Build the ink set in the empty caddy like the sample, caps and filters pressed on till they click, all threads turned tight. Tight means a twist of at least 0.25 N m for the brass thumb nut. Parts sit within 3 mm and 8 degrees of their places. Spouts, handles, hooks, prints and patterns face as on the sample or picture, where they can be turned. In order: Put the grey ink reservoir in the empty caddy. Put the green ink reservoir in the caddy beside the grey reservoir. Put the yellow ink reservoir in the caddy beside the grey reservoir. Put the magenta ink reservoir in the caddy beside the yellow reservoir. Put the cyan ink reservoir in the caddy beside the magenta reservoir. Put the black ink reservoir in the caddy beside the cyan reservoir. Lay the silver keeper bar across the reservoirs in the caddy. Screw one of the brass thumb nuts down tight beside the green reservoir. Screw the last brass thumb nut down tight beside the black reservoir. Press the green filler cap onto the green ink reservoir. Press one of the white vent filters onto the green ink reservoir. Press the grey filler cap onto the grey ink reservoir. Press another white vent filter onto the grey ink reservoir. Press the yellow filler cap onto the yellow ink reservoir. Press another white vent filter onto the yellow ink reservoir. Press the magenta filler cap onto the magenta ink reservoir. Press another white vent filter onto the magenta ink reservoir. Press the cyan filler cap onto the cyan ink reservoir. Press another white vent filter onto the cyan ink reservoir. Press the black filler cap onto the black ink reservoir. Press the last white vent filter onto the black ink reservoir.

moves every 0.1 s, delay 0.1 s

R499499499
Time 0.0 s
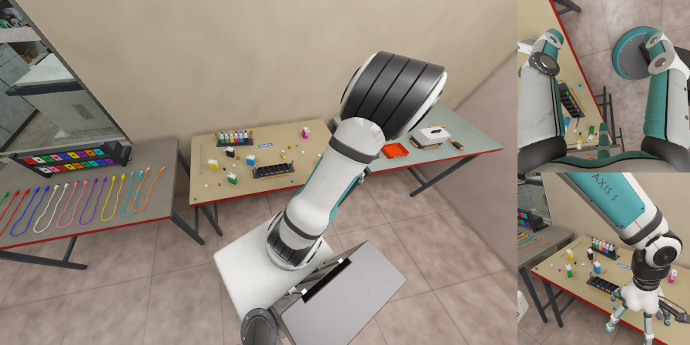C554 R599660374500600500416500446158t500410647i585472647m553573647r447573647l415472647e549531315

Ri502499499l498499499
Ri510497495l490497495
R500500500i519494489l481494489
Ri518494489l482494489
Ri516495489l484495489
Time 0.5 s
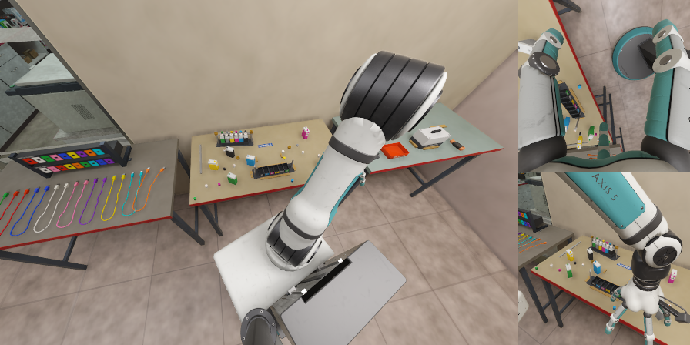C554 R599660374500600500416500446158t500410647i598468640m553573647r447573647l402468640e549531315

Ri512496491l488496491
hold
hold
hold
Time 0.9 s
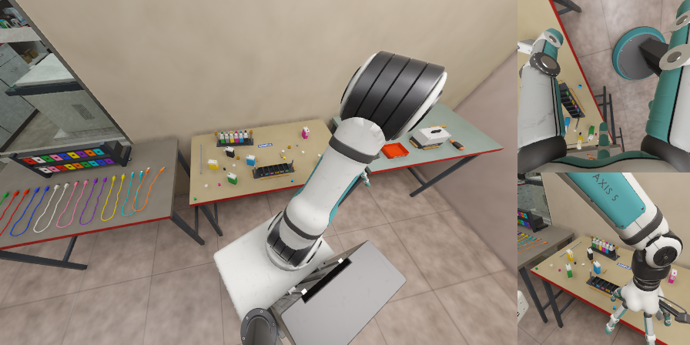C554 R599660374500600500416500446158t500410647i613463629m553573647r447573647l387463629e549531315

B503499495
B512495482
B524490465
B535485450
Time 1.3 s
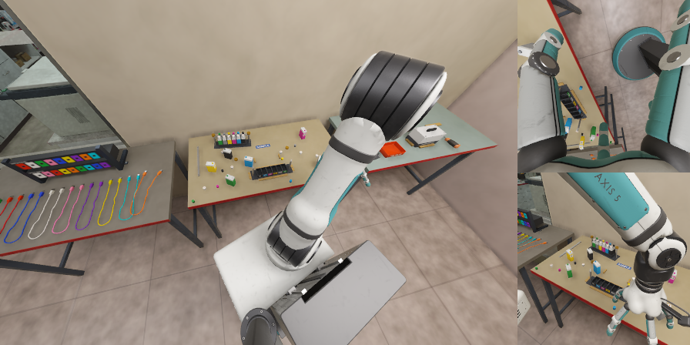C554 R599659374500600500416500446158t500410647i613463629m553573647r447573647l387463629e549531315

B542481440
B545479435
B543480435
B539482441
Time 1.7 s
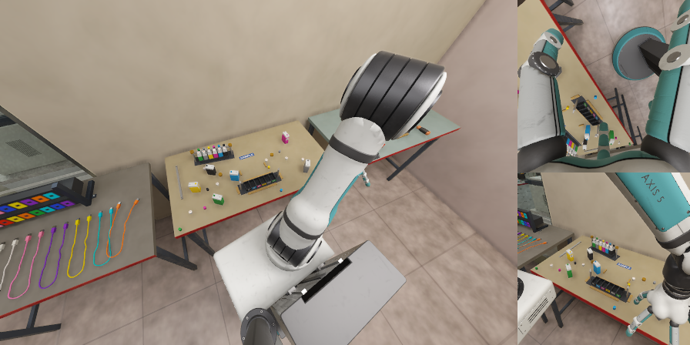C554 R599660374500600500416500446158t500410647i613463629m553573647r447573647l387463629e549531312

B532486452
B522491466
B510496484
hold
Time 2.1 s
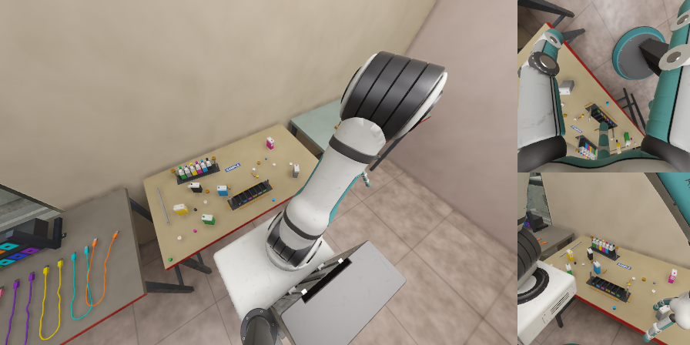C554 R599660373500600500416500446158t500410647i613463629m553573647r447573647l387463629e549531312

hold
hold
hold
hold
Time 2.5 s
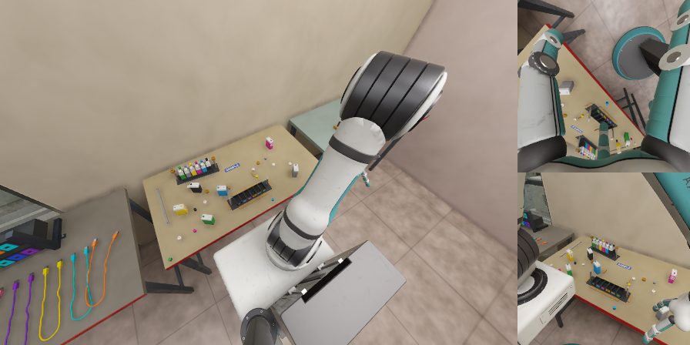C554 R599660374500600500416500446158t500410647i613463629m553573647r447573647l387463629e549531315

hold
hold
hold
R499501499
R499506499e500507500
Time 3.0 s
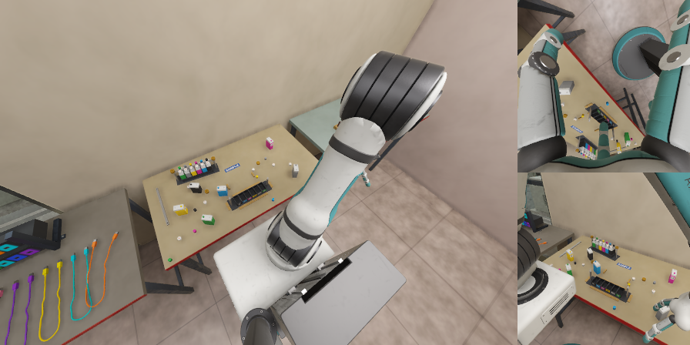C554 R599660374500600500416500446158t500410647i613463629m553573647r447573647l387463629e549531315

R500514500e500515500
R500521500e501521501
R500525500e502522502
R499524499e501522502
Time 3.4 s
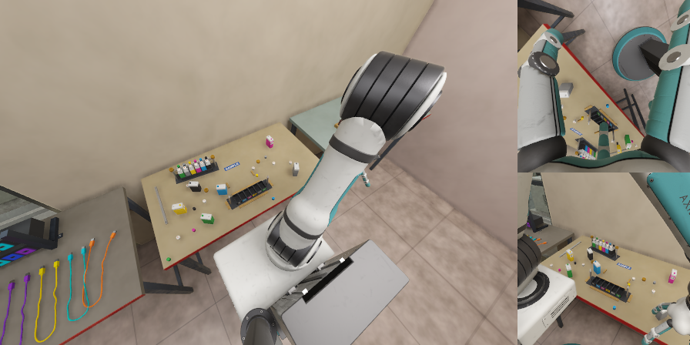C554 R599661374500600500416500446158t500410647i613463629m553573647r447573647l387463629e550531315

R499521499e500521500
R499519499e499520499
R499519499e500520500
R500518500e499519499
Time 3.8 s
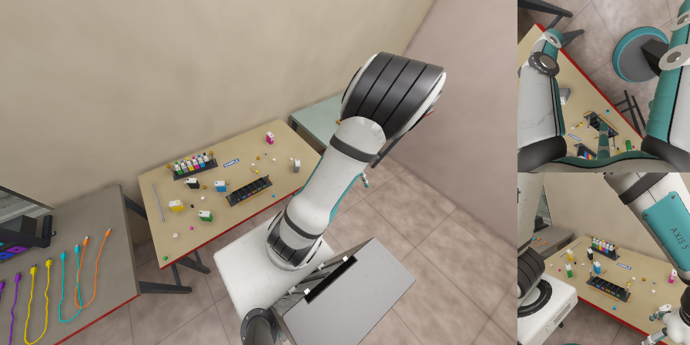C554 R599662374500600500416500446158t500410647i613463629m553573647r447573647l387463629e550531315

R500513500e497519497
hold
hold
hold
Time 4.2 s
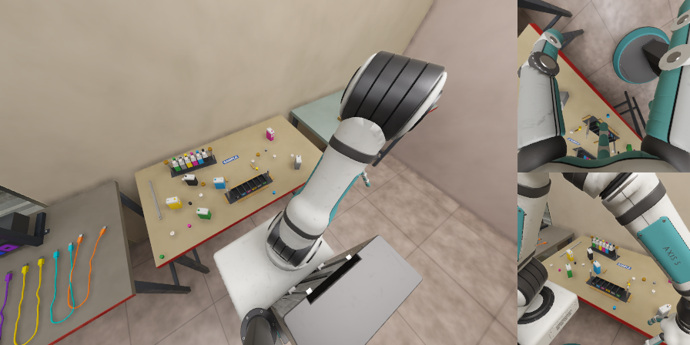C554 R599660374500600500416500446158t500410647i613463629m553573647r447573647l387463629e549531314

hold
hold
R498500501t500502500m499498500r501498500
R496500503t500506500m497496500r503496500
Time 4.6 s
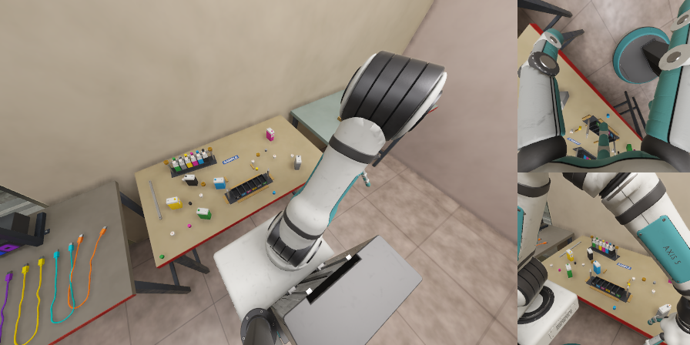C554 R599660374500600500416500446158t500410647i613463629m553573647r447573647l387463629e549531315

R492500508500499500500t500509500m495493500r505493500
R486502515500497499500t500510500m494492500r506492500
R478505525500494498500t500510500m494492500r506492500
R471508534500490496500t500507500m494492500r506492500
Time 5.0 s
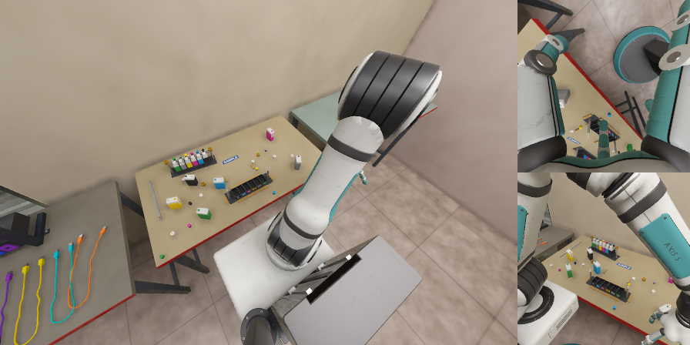C554 R596660378500600500417500444146t500419647i613463629m548565647r452565647l387463629e548531316

R467511539499486495500t500505500m494491500r506491500
R466514539499484494500t500505500m494491500r506491500
R466516539499482494500t500506500m494491500r506491500
R466517538498481494500t500507500m493491500r507491500
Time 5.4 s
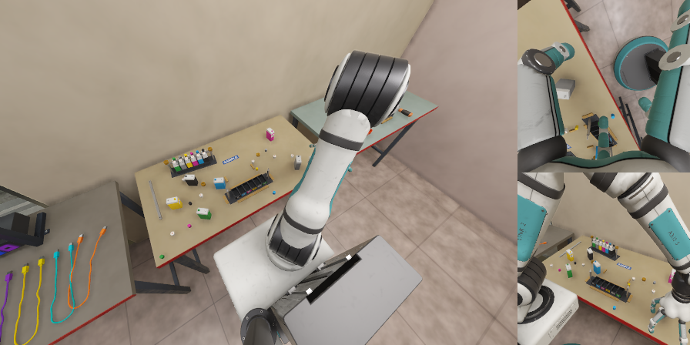C554 R583665393508600499429505429123t500428647i613463629m540555647r460555647l387463629e545534326

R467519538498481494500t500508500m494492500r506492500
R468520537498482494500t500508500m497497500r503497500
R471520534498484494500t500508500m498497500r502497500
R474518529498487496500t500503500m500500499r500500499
